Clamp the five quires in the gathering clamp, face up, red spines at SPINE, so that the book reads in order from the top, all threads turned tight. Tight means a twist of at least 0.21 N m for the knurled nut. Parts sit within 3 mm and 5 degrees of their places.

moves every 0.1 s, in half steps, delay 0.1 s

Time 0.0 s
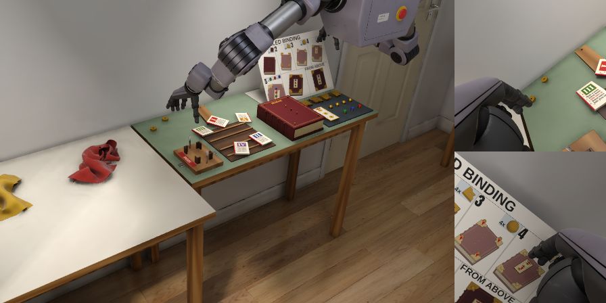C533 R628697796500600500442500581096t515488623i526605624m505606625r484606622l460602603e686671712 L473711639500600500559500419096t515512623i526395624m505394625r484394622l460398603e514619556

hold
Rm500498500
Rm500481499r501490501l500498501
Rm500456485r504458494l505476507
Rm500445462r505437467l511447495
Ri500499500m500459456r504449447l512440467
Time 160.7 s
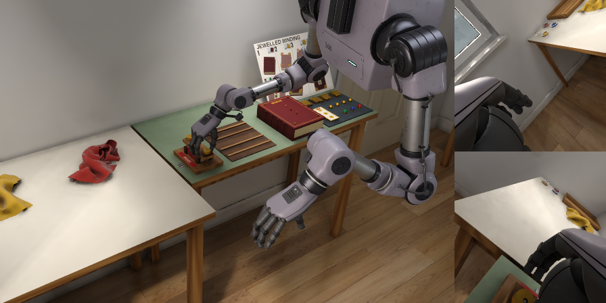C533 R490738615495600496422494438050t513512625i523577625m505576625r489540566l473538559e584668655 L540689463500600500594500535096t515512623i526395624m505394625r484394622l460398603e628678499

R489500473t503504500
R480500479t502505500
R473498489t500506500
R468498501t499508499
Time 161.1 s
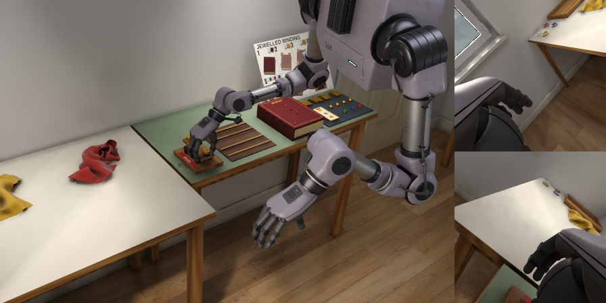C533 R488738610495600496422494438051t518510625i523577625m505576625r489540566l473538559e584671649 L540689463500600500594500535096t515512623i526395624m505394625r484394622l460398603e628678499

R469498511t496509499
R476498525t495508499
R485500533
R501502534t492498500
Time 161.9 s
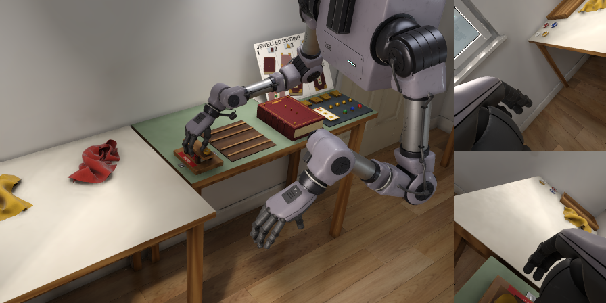C533 R485737618494600496422493438039t510522624i523577625m505576625r489540566l473538559e581668656 L539689463500600500594500535096t515512623i526395624m505394625r484394622l460398603e628678499

R530504491t503490501
R523502480t505494501
R513500473t506498501
R499500473t504501500
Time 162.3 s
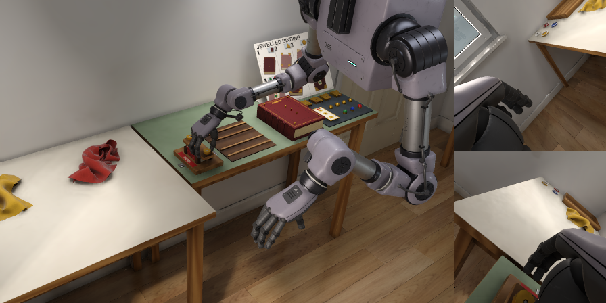C533 R490737615495600496422493438051t512511625i523577625m505576625r489540566l473538559e585668655 L540689463500600500594500535096t515512623i526395624m505394625r484394622l460398603e628678499

R488500475t503504500
R479500481t502505499
R473500489t501508500
R470498502t499510499
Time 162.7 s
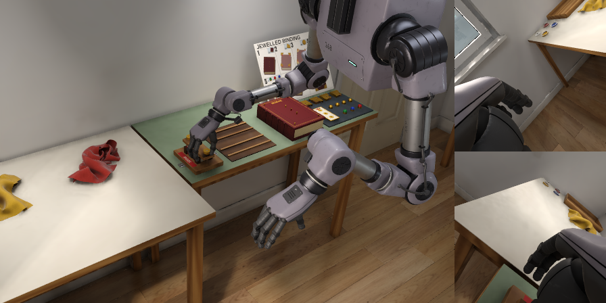C533 R488738610495600496422494438053t518509625i523577625m505576625r489540566l473538559e584671649 L540689463500600500594500535096t515512623i526395624m505394625r484394622l460398603e628678499

R469498513t497511499
R474498524t495510499
R481498533t493508500
R497502537t492500500
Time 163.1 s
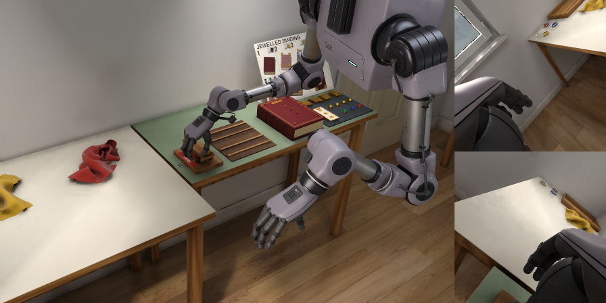C533 R482737613495600496422493438037t520525623i523577625m505576625r489540566l473538559e579671650 L539689462500600500594500535096t515512623i526395624m505394625r484394622l460398603e628678499

R513504531t492496500
R523504523t492492501
R532504517t495489501
R544506510504500493500t498488502
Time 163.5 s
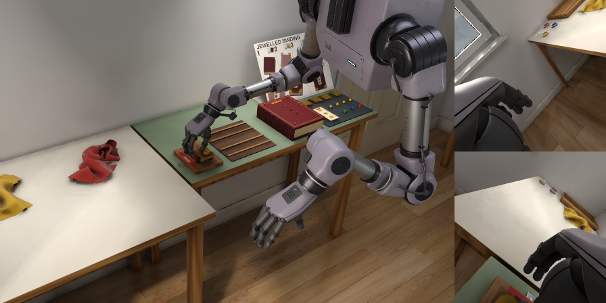C533 R484737617494600496422493438036t511526623i523577625m505576625r489540566l473538559e580668655 L539689463500600500594500535096t515512623i526395624m505394625r484394622l460398603e628678499

R549506506508500488500t501489501
R532504502506500492500t504494501
Rt504500500
Rt504503500
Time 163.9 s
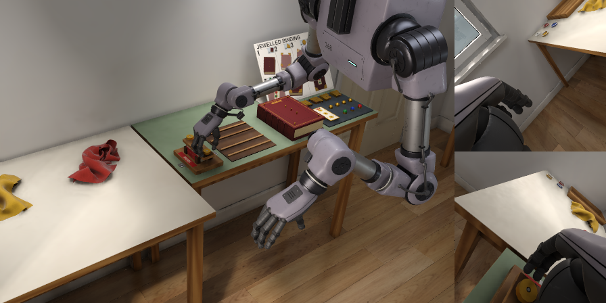C533 R492738619500600500422500438048t512514625i523577625m505576625r489540566l473538559e585667656 L540689463500600500594500535096t515512623i526395624m505394625r484394622l460398603e628678499

R500500500
hold
hold
R493500481497500505500
R486498464492500509500
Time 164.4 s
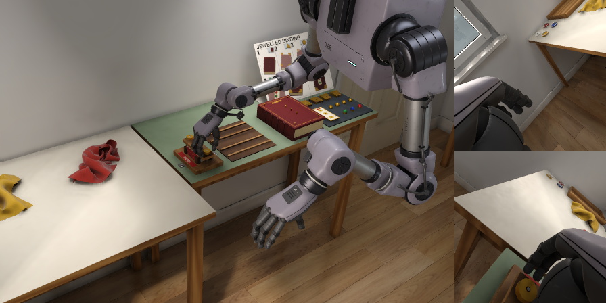C533 R492738619499600500422499437045t515517624i523577625m505576625r489540566l473538559e585667656 L540689463500600500594500535096t515512623i526395624m505394625r484394622l460398603e628678499

R483498460493500507500
R484500470
R477500477t501506500
R471500486t501509499
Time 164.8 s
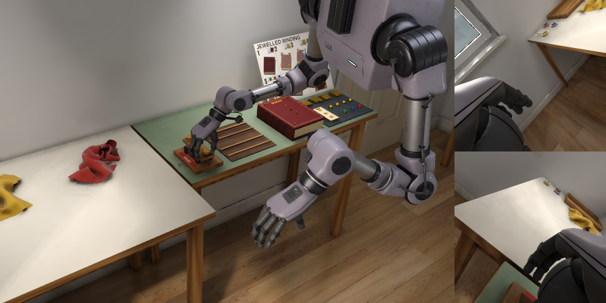C533 R489738611496600496422494438052t515510625i523577625m505576625r489540566l473538559e585670650 L540690463500600500594500535096t515512623i526395624m505394625r484394622l460398603e628678499

R468500501t499511499
R469500513t496512499
R474498524
R482498531t493505500
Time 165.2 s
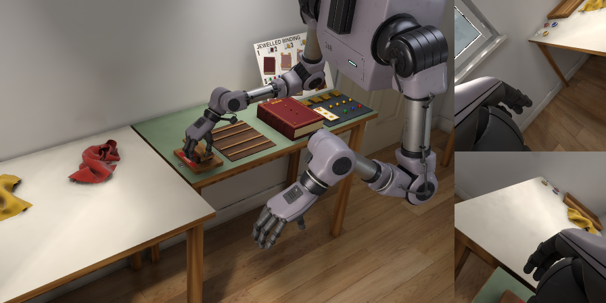C533 R483737611495600496422494438038t519523624i523577625m505576625r489540566l473538559e579671649 L540689462500600500594500535096t515512623i526395624m505394625r484394622l460398603e628678499

R501502534t493499500
R514504529t495496500
R523502520t496493501
R528502512t498490501
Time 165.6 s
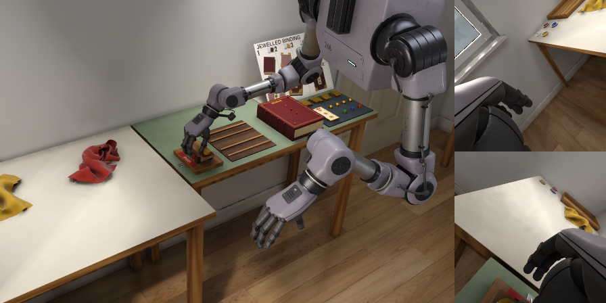C533 R483737617495600496422494438035t512527623i523577625m505576625r489540566l473538559e579669654 L539689463500600500594500535096t515512623i526395624m505394625r484394622l460398603e628678499

R532504502t500489501
R530504491t503490501
R523502480t505493501
R513500473t507497501
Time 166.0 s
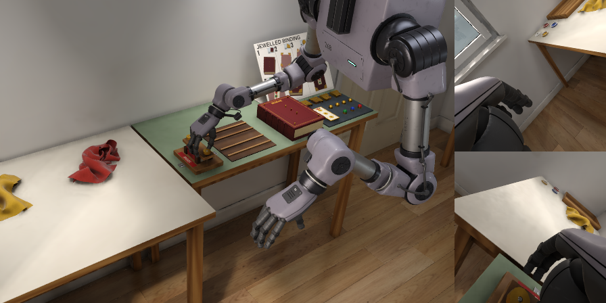C533 R489738616495600496422494437049t510512624i523577625m505576625r489540566l473538559e584668655 L540690463500600500594500535096t515512623i526395624m505394625r484394622l460398603e628678499

R501500469t507501501
R490500472t505503500
R480500479t504506500
R473500487t502509500
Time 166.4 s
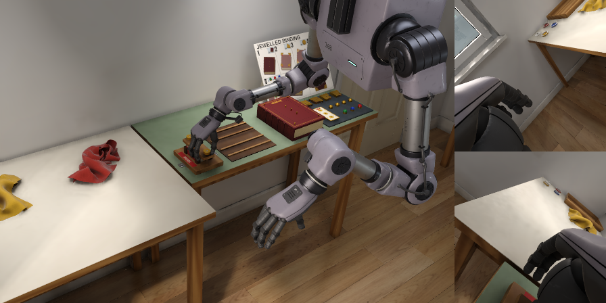C533 R488738611496600496422494438054t517508625i523577625m505576625r489540566l473538559e584671649 L540689463500600500594500535096t515512623i526395624m505394625r484394622l460398603e628678499

R469500499t500511500
R471500512t497513499
R474500524t496513499
R479500532t490513499
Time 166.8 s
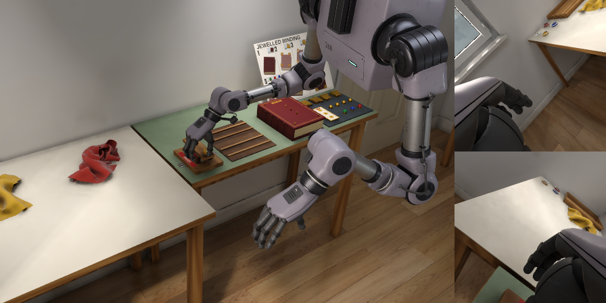C533 R485738611496600495421494438047t526515625i523577625m505576625r489540566l473538559e581672648 L540689462500600500594500535096t515512623i526395624m505394625r484394622l460398603e628678499

R494500537t489504499
R513502531t491498500
R523502520t495495500
R528502512t497491501
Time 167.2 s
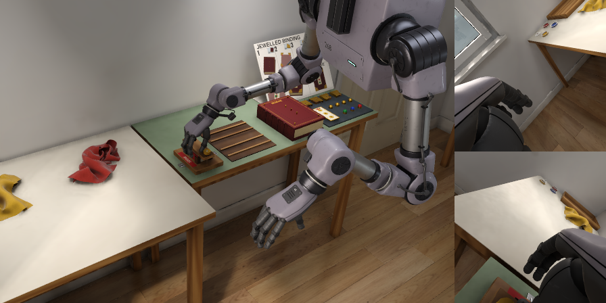C533 R484737617495600496422494438034t512528623i523577625m505576625r489540566l473538559e580668655 L539689463500600500594500535096t515512623i526395624m505394625r484394622l460398603e628678499

R541504511504500493500t500489502
R549506506508500488500t502488502
R533504501506500492500t504491501
R512500501t503497500
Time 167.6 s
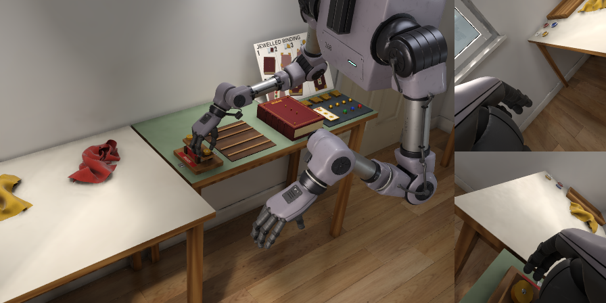C533 R492738619500600499422500437045t512517624i523577625m505576625r489540566l473538559e583667657 L540689463500600500594500535096t515512623i526395624m505394625r484394622l460398603e628678499

Rt503501500
hold
R500500500500498500500
R498498499500484500500
R498496499500468500500
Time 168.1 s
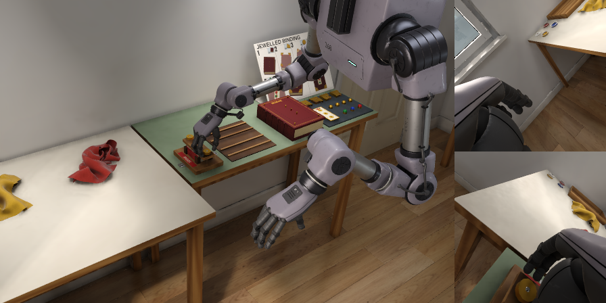C533 R492738619500600500422500437045t515516624i523577625m505576625r489540566l473538559e584667657 L540689463500600500594500535096t515512623i526395624m505394625r484394622l460398603e628678499

R497496501501446498500
R498498499501428498500
R498496499500414500500
R501498498498406499500
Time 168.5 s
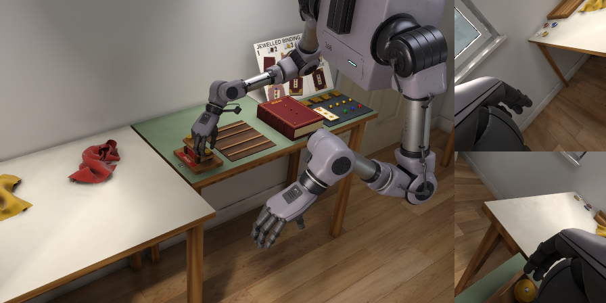C533 R492737619500600501456501410045t515516624i523577625m505576625r489540566l473538559e572664662 L540689463500600500594500535096t515512623i526395624m505394625r484394622l460398603e628678499

R500498500498400499500
R498500499498398499500
R498502499499400497500
R500502500499408497500
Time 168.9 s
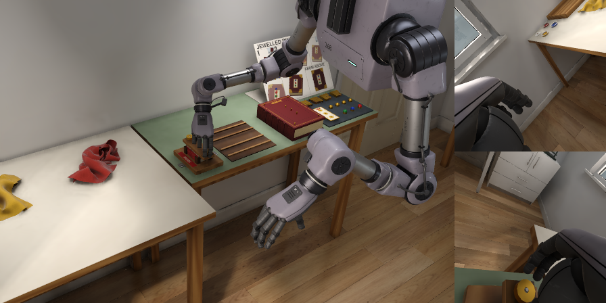C533 R492737619499600501519501402045t515516624i523577625m505576625r489540566l473538559e560666657 L540689463500600500594500535096t515512623i526395624m505394625r484394622l460398603e628678499

R501502498499426497500
R500502500501448498500
R500502500501474498500
R500500500501490498500
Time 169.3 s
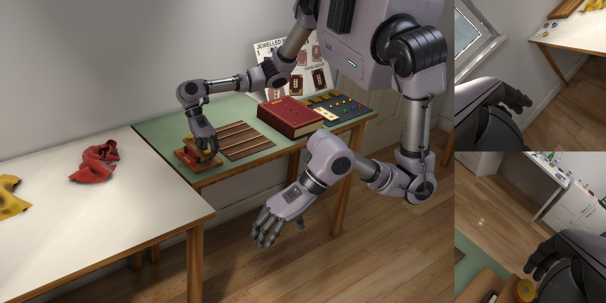C533 R492738619500600500568500427045t515516624i523577625m505576625r489540566l473538559e549671643 L540689463500600500594500535096t515512623i526395624m505394625r484394622l460398603e628678499

hold
hold
R502502501500502500500t500502500i500499500m500499500
R503502502498504499500t500505500i500495500m500495500
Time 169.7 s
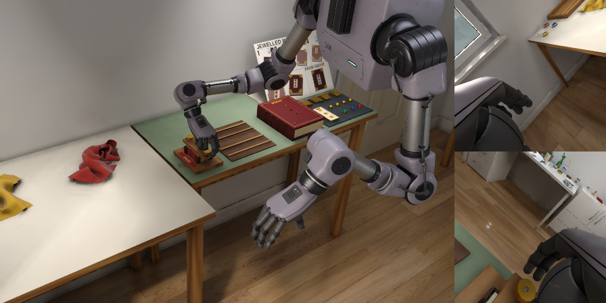C533 R492738619500600500570500428045t515516624i523577625m505576625r489540566l473538559e549671643 L540689463500600500594500535096t515512623i526395624m505394625r484394622l460398603e628678499

R502502501499504497500t500509500i499492500m500492500
R499502502499502497500t500511500i499490500m500490500
Rt500511500i499489500m500490500
R502502501498502499500t500504499i500498500m500498500
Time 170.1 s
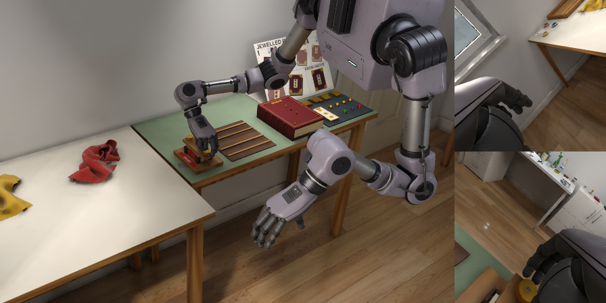C533 R492738619502600499568498427027t515525625i522567625m505567625r489540566l473538559e548670643 L540689463500600500594500535096t515512623i526395624m505394625r484394622l460398603e628678499

R503500499498514499500t501513496i500494498m500494498r500500498l500500499
R501500498498528499500t502524491i499489496m500490495r500500497l500500497
R501500498500548500500t503529489i499486495m500487494
R501498498499566502500t503520493i499491497m500491496r500500497
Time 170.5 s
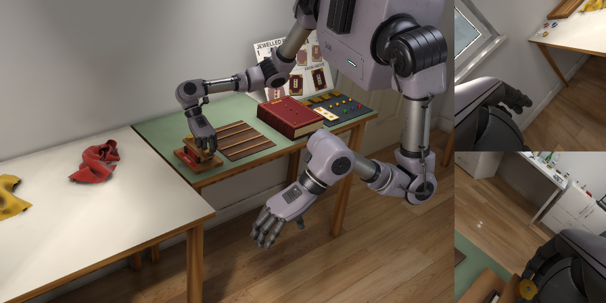C533 R492738619502600499560498420020t515529624i522564625m505564625r489540564l473538558e550670646 L540690463500600500594500535096t515512623i526395624m505394625r484394622l460398603e628678499

R502498497499578502500t503518494i499492498r500500497l500500498
R499498497499584502500t503520494l500500498
R499498497499584502500t503522492i499491497m500490496r500500497l500500498
R499498497499584502500t503524491i499490496l500501498
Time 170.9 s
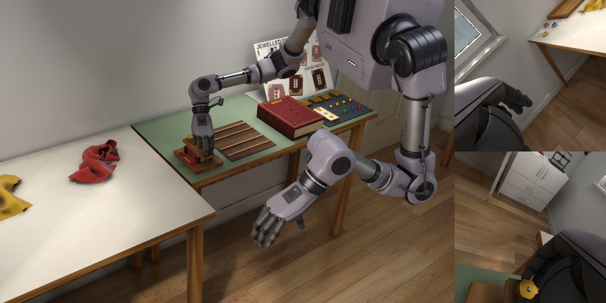C533 R492738619501600498504498400019t515530624i522564625m505564624r489540560l473538555e564664661 L540689463500600500594500535096t515512623i526395624m505394625r484394622l460398603e628678499

R498498499499580502500t503520493i499492497m500491496r500501497l500501498
R498498499498576503500t503522492i499491497m500490496l500501498
R498500499499560504500t503522492i499490497l500501498
R498500499501542503500r500501499
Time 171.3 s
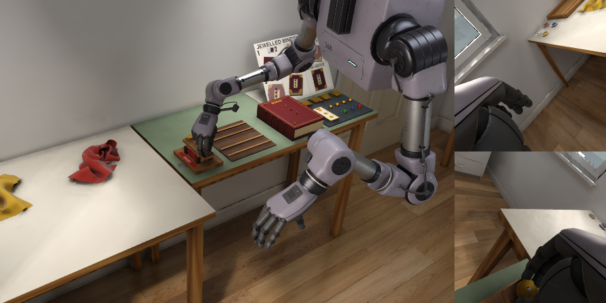C533 R492738619499600497450497413019t515530623i522564624m505564624r488541557l473539552e577663663 L540689463500600500594500535096t515512623i526395624m505394625r484394622l460398603e628678499

R498500499502522501500l500501499
hold
R497500501r500502499
hold
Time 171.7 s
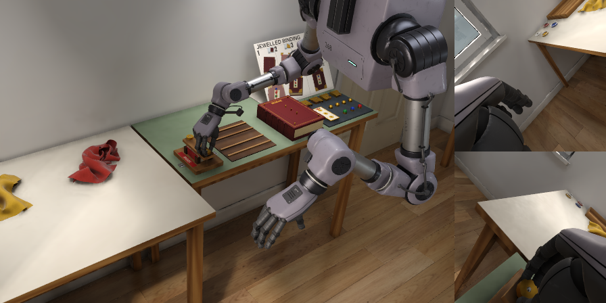C533 R492738619498600498438497421019t515530623i522564624m505564624r488542556l472540551e580664661 L540689463500600500594500535096t515512623i526395624m505394625r484394622l460398603e628678499

R497500501499504502500t504524491i499489497m500488495
R498500499498526503500t504527489i499488496m500487494
R498498499497552505500t504530488i499485495m500485493
R499498497498568503500m500485494
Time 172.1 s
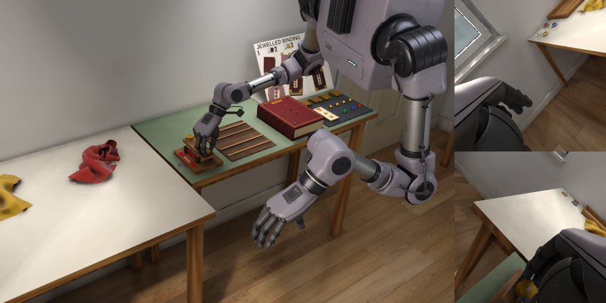C533 R492738619497600498433496426019t516530623i522564625m505564624r488543556l472540551e582664660 L540690463500600500594500535096t515512623i526395624m505394625r484394622l460398603e628678499

R498500499499574502500
R497500501501576503500m500484493
R497502501502572501500
R497502501502546501500t504526490i499486496m500486494
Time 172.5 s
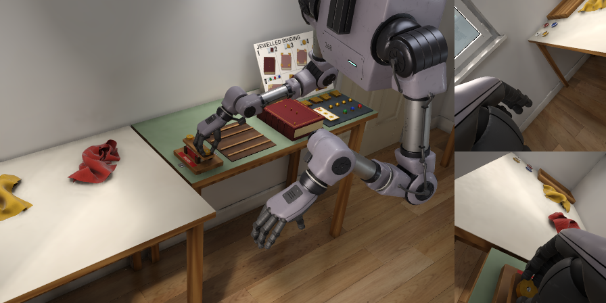C533 R492738618495600498405494470018t515530624i522563625m505564625r488543556l472540551e593670647 L540689463500600500594500535096t515512623i526395624m505394625r484394622l460398603e628678499

Rt503522493i499489497m500488495
Rt504525491i499488496m500487494
R499502502502500501500t504529489i499486495m500485494
Rt504530488m500485493
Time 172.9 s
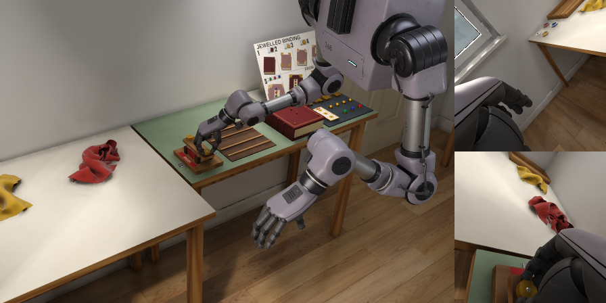C533 R492738618494600500401494489019t515530624i522563625m505563625r488543556l472540551e596672640 L540689463500600500594500535096t515512623i526395624m505394625r484394622l460398603e628678499

Ri499486495
R499502502500504500500
R499500502500526500500
R499500502500552500500
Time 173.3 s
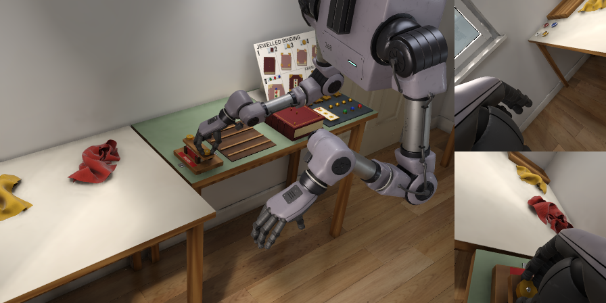C533 R492738618494600500400494493019t515530624i522563625m505563625r488543556l472540551e596673638 L540689463500600500594500535096t515512623i526395624m505394625r484394622l460398603e628678499

R497500501502572501500
R499500502502578501500t503522493i499490497m500488495
R499500502502578501500m500489495
R499502502502568501500t503520493
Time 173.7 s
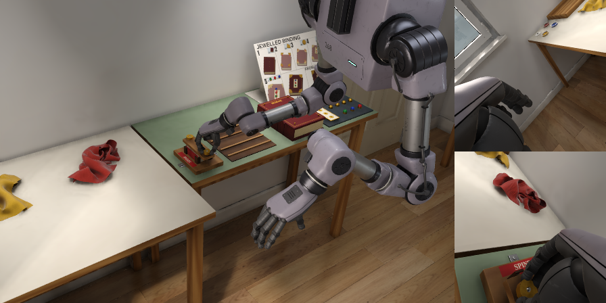C533 R492738618495600503410494542019t515530624i522563625m505564625r488543556l472540551e595677622 L540689463500600500594500535096t515512623i526395624m505394625r484394622l460398603e628678499

R501502503502542501500i499491497
hold
Rt503521493
Rt503525491i499489496m500488494
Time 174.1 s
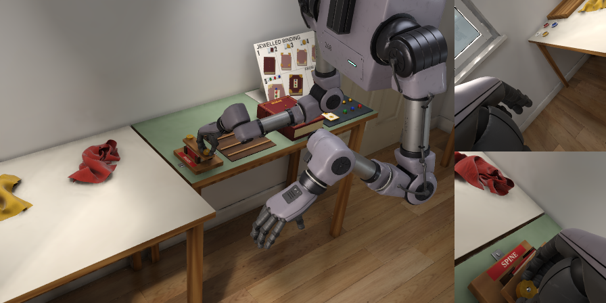C533 R492738618495600504423493564019t515529624i522563625m505563625r488543556l472540551e592678617 L540689463500600500594500535096t515512623i526395624m505394625r484394622l460398603e628678499

R501502503500500500500t504528490i499487496m500486494
Rt504530488i499485495m500485493
R501500503501510498500
R501500503501534498500
R501500503500558500500i499486495
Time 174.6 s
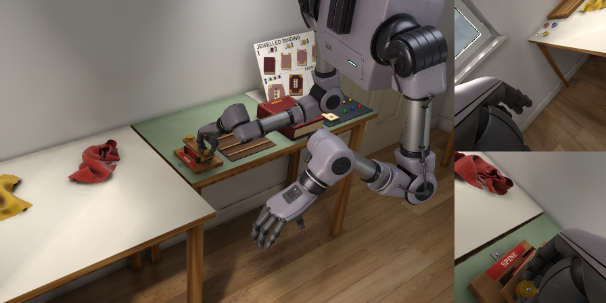C533 R492738618495600505425493566018t515530624i522563625m505563625r488543556l472540551e592678617 L540689463500600500594500535096t515512623i526395624m505394625r484394622l460398603e628678499

R501500503500574500500
R501500503500578500500
R501500503501576498500
R501502503501562498500
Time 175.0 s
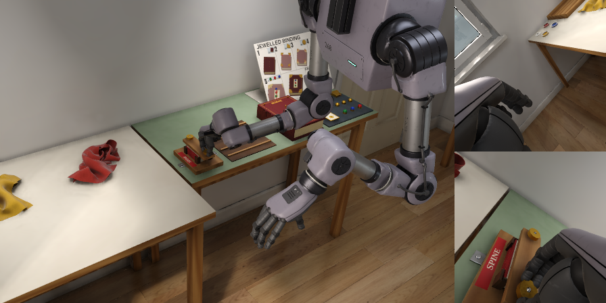C533 R492738618497600506465494593018t514530624i522563625m505563625r488543556l472540551e581680609 L540689463500600500594500535096t515512623i526395624m505394625r484394622l460398603e628678499

R502502501503536499500t505529489i499487495
R503500502t505526491i499489496m500487494
Rt506529489i499487495m500485493
Rt506528489
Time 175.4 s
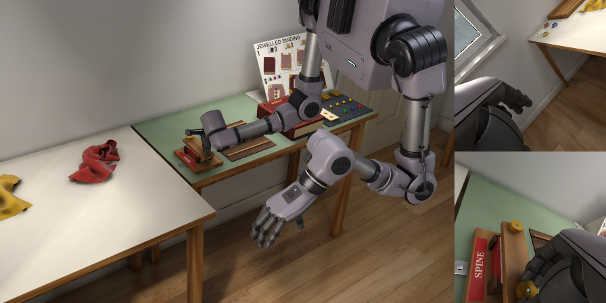C533 R492738618499600507493493600019t514529624i522563625m505563625r488543556l472540551e573680605 L540689463500600500594500535096t515512623i526395624m505394625r484394622l460398603e628678499

Rt503518495i499492498m500491497
R503502502498500499500t500503500i500499500m500498500
R502500504496500499500t500499500i500501500m500501500
R502500504496498499500
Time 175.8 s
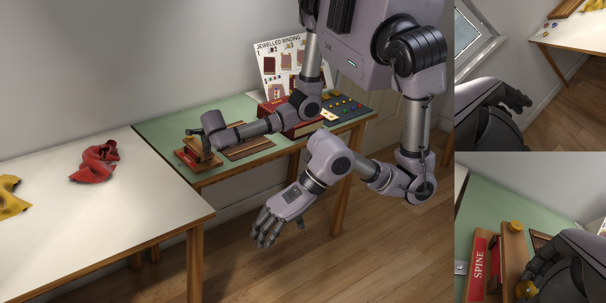C533 R492738619500600506494494600021t514528624i522563625m505564625r488543556l472540551e573680606 L540689463500600500594500535096t515512623i526395624m505394625r484394622l460398603e628678499

R502500501494492498500t500500499i500501499m500501499
R502498501494476498500i500501500m500502500
R502496501494454498500t499497499i500504500m500504500
R503496499496428499500t500493500i501508500m500508500r500498504l500499503
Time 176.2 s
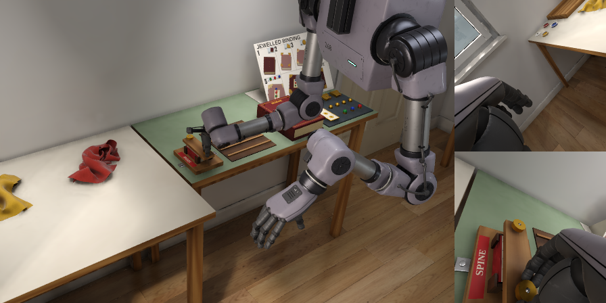C533 R492738619500600502486498599024t514526624i522565625m505565625r488543556l472540551e575680608 L540689463500600500594500535096t515512623i526395624m505394625r484394622l460398603e628678499

R500498500497406501500i501507500m500506500r500497506l500499504
R502500501500394500500t501497500r500497506l500499505
R500498500500394500500t501500500r500499506l500499505
R497498501499398502500r500500505l500499504
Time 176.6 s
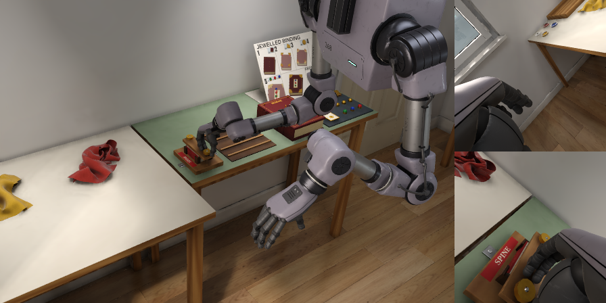C533 R492738619501600501424500566037t515520624i523572625m505572625r489540562l473539556e591678620 L540689463500600500594500535096t515512623i526395624m505394625r484394622l460398603e628678499

R497500501499400502500l500499503
R500500500499406502500
R500498500497414501500
R500498500497420501500
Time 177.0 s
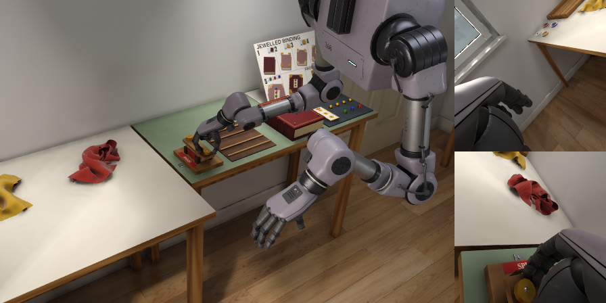C533 R492738619500600502400500509037t515521624i523573625m505572625r489540566l473538559e594675634 L540689463500600500594500535096t515512623i526395624m505394625r484394622l460398603e628678499

R498498499498422499500
R498498499498424499500
R497498501498426499500
R497498501498426499500
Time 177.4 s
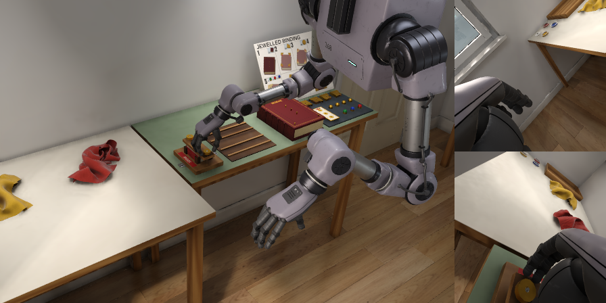C533 R492738619500600502411501455037t515521624i523573625m505572625r489541566l473538559e589669650 L540689463500600500594500535096t515512623i526395624m505394625r484394622l460398603e628678499

R498498499498426499500
R498498499498424499500
R498498499498420499500
R498498499498416499500
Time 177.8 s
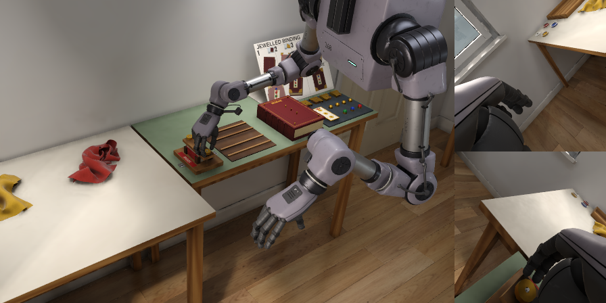C533 R492738619500600502453502411037t515521624i523573625m505572625r489541566l473538559e573664662 L540689463500600500594500535096t515512623i526395624m505394625r484394622l460398603e628678499

R498498499498414499500
R500498500499406497500
R500498500499404497500
R499500497498406496500
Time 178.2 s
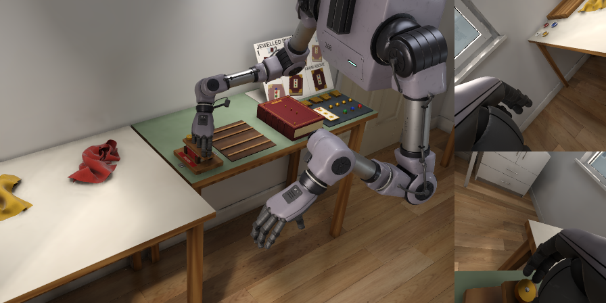C533 R492738619499600502508502400037t515521624i523573625m505572625r489541566l473538559e562665659 L540689463500600500594500535096t515512623i526395624m505394625r484394622l460398603e628678499

R498500499499416497500
R498500499499432497500
R500500500501456498500
R500502500501480498500
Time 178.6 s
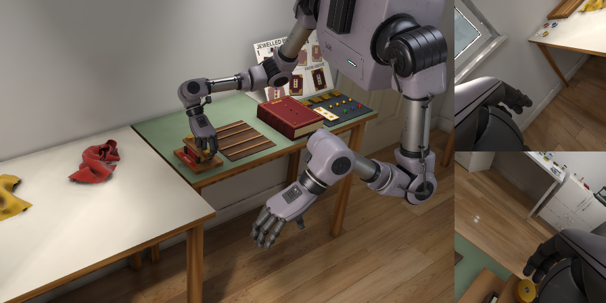C533 R492738619499600500563500422037t515521624i523573625m505572625r489541566l473538559e551670645 L540689463500600500594500535096t515512623i526395624m505394625r484394622l460398603e628678500

hold
hold
hold
R499500502498502499500t500502500i500499500m500498500
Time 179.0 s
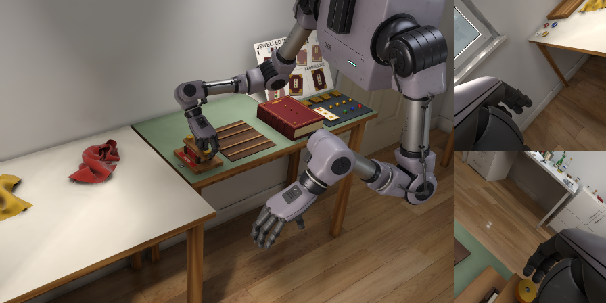C533 R492738619500600500569500428037t515521624i523573625m505572625r489541566l473538559e549671643 L540689463500600500594500535096t515512623i526395624m505394625r484394622l460398603e628678499

R499500502495504497500t500505500i500495500m500495500
R499500502496502495500t500508500i499492500m500491500
R497500501496502495500t500510500i499490500m500490500
R498500499495500497500t500509500i499491500m500496500
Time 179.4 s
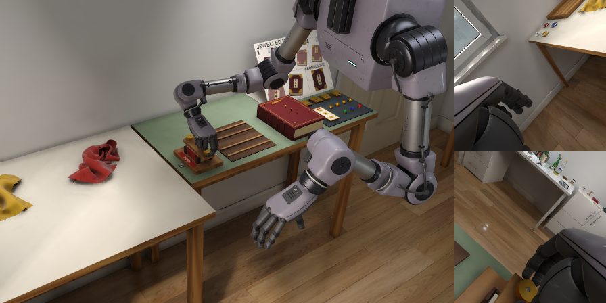C533 R492738619503600498568496427023t515528624i522566625m505565625r489541566l473538559e547670643 L540689463500600500594500535096t515512623i526395624m505394625r484394622l460398603e628678499

R499500502497500498500t500499500i500501500m500500499
Rt501510497i500496498m500495497r500500499l500500499
R500502500t502521492i499489496m500488495r500500497l500500497
Rt503529488i499484494m500485493
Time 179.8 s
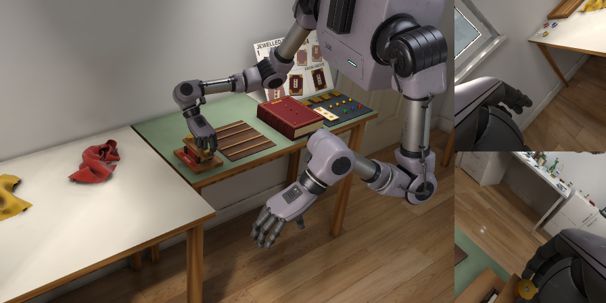C533 R492738619504600496568494427020t515530624i522565625m505564625r489541565l473538558e547670643 L540689463500600500594500535096t515512623i526395624m505394625r484394622l460398603e628678499

R501500498500504500500i499485495m500485494r500500497
R501498498500524500500t503528489i499484495m500484494r500500497l500500498
R501496498500548500500l500500498
R501498498500568500500r500500497l500500498
